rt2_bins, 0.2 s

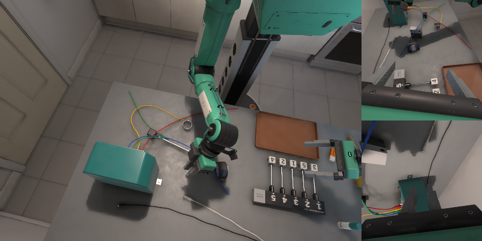R 551 -356 939, 37 -45 -81, 93 17 33, 22. L 520 45 1008, -17 -79 -59, -90 37 -24, 110. Base. Camera 691 -404 1662, -42 3 -91, 0 100 3

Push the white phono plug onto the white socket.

0 146 138 117 127 143 102 204 128 128 128 128 128 128 0 128 128 128
